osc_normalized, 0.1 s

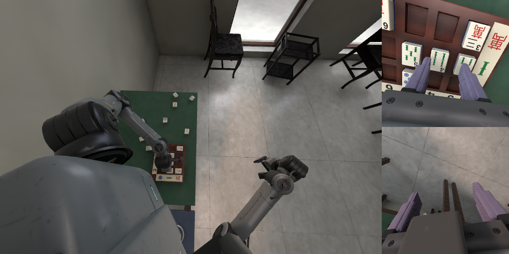R 536 -119 218, 0 0 -100, 0 -100 0, 94. L 105 182 63, 0 0 -100, -50 -87 0, 51. Base. Head 59 69. Camera 189 48 928, 19 31 -93, 86 -51 0

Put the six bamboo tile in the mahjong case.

[0.000, 0.000, 0.000, 0.000, 0.000, 0.000, -1.00, -0.054, 0.126, -0.001, 0.002, 0.000, 0.018, -0.08, 0.000, 0.000, 0.000, 0.000, 0.000]
